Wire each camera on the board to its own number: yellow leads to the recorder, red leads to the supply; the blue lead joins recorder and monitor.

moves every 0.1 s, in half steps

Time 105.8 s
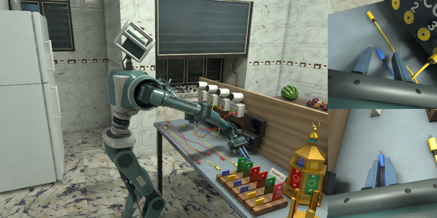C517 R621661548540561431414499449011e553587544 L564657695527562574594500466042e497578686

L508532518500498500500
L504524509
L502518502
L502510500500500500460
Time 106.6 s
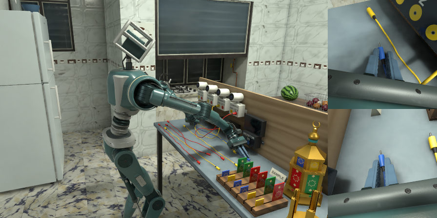C517 R621661550540561431414499449011e552587544 L565661697526561575594500467013e497583683

hold
R499508506
hold
hold
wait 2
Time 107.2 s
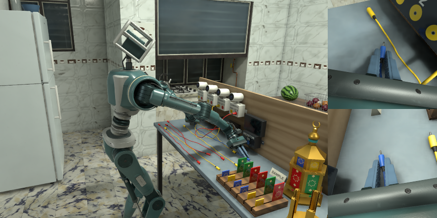C517 R621661550540560431414500449011e552587545 L565661697526561575594500467011e497583683

R491498504502492500500 L493500494500506500500
R479488504502484500500e511466449 L485490486500510500500
R466474497502472500500 L470472477500514502500
R454462496500464502500 L459458473500516500500
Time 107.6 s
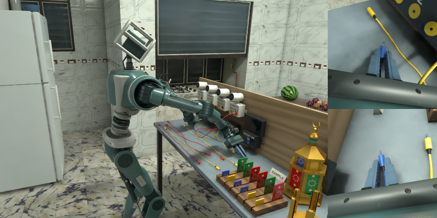C517 R617658550548561437420500439011e554581535 L561659694531561572592500460011e495579688

R449458497500458502500 L446448468500518500500e475448548
R449458501500452500500 L436440464500518500500e474442545
R450462503500448500500 L430442454500524500500e473448539
R456468507498446500500 L428458443502534502500e470466536
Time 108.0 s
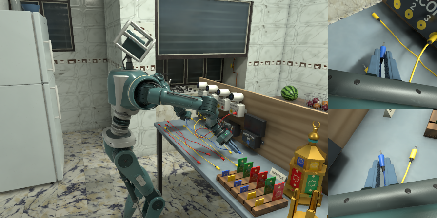C517 R606650551566562457446500416011e553571516 L548647686542562566585500447011e489568698

R463472512498446500500e473478427 L446468429502542502500e470490532
R468474514500448500500e466490423 L478470415500546500500
R474474515500446500500 L511468412500548500500
R480474518500446498500e457490427 L540468421500548500500
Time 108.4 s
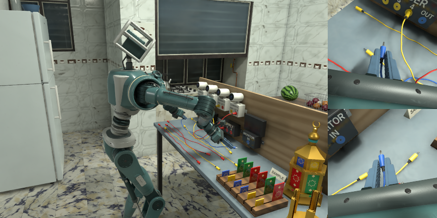C517 R598644553577562486483499401011e546567500 L543639669562561549562500422011e487564701

R485472523500446498500e453496432 L565478447500544500500
R489472524500446500500e456488441 L586494482500540500500
R510484531500450500500 L592514510500530500500
R539502539500456500500 L589528524500516500500
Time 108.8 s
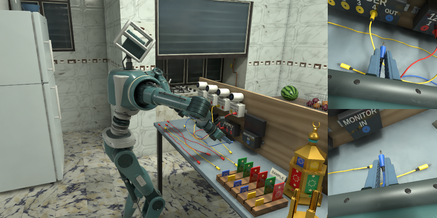C517 R597638559577561517522499402011e538565488 L559638663573561530538500407011e488560699

R561522540500470500500 L582538526500506500500e508542490
R574536537502486500500 L576536527e509550488
R571534530 L561530528e512532484
R562524524 L550520523e514516483
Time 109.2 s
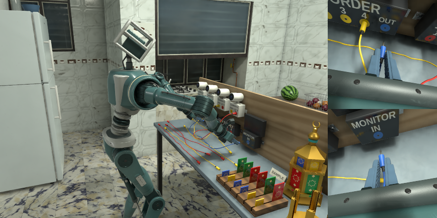C517 R611645567574561528536500407011e544567497 L575645669574561528535501406011e491568696

R545514518500500500500 L536510514e511508486
R528506510 L523504509
R513500505 L511500505
hold
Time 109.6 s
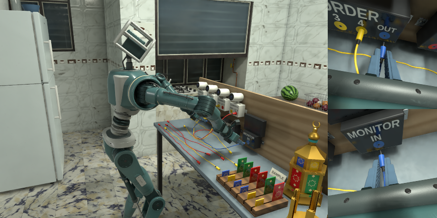C517 R618647569574561528536500407011e547568502 L581646671574561528535500406011e493569694

hold
R502500500
R505500503 L505500503
R511498506 L511500506
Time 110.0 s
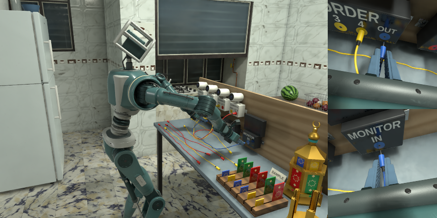C517 R619646570574561528536500407011e547568502 L582646671574561528535500406011e493569694

R513498507500502498500 L513500505498498500500
R511500505 L513498505
R511500505500500500500 L513498505
R515498505 L515498505
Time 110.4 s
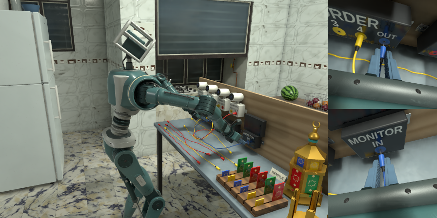C517 R622646571574561528535500406011e548568504 L584646672574561528536500407011e493569693

R517498506 L515500505
R517498506 L516498510
R519496506501500496500 L518496512503500497500
R521494505 L519494514
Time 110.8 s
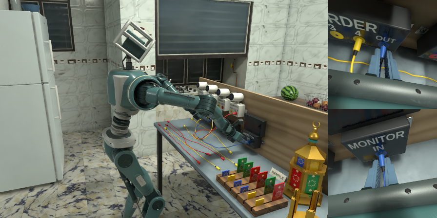C517 R624646572574561528535500407011e549568507 L586646673574562528536500407011e494570691

R523492505 L521494515
R527492508 L525494516
R525496508 L523496517
R521498507 L519498514
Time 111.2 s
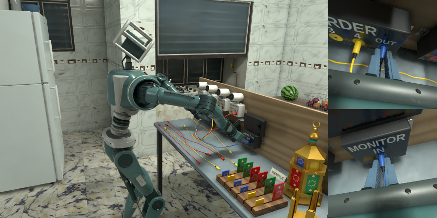C517 R625646572574561528536500407011e550568508 L588646674573562527535499406011e495570691

R521494505 L520494513
R520492504 L518492510
R514496503 L513496507
R506498501500500498500 L505498503501500496500
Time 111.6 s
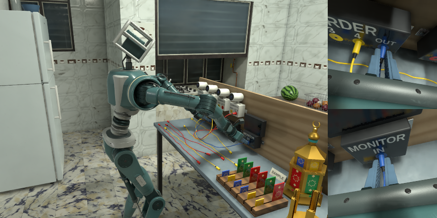C517 R625646572574561528535500407011e550568508 L588646674573562528536500407011e495570691

hold
R505498503 L505500503
hold
hold
R506500501500500498516 L505500503500500498516
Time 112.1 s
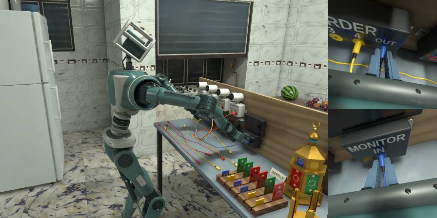C517 R625646572574562528535500406011e550568507 L588646674574562528536499407012e495570691

hold
R502502500
L498500500
R492494498 L494496499
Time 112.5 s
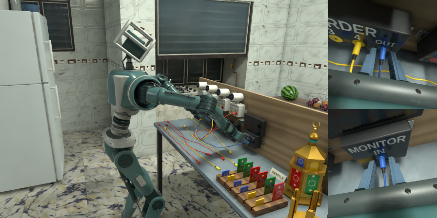C517 R625646572574561528535500406027e550568508 L588646674574561528536499407027e495570691

R479484491 L487490495
R457468482 L470476489
R428456472 L450464483
R405452465500502500500 L432458475e477464530
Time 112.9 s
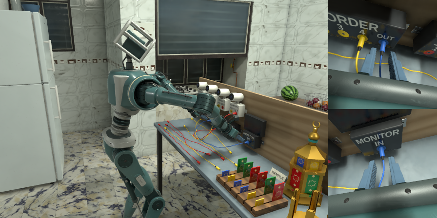C517 R614638568574561528535500406027e545564499 L580640671574561528536499407027e492567695

R392458460500506500500 L419460470e475462529
R399470466500518500500e455504443 L410464470500496502500
R415486477502538502500 L403472475500494502500
R437498490500552502500 L404482498500484500503
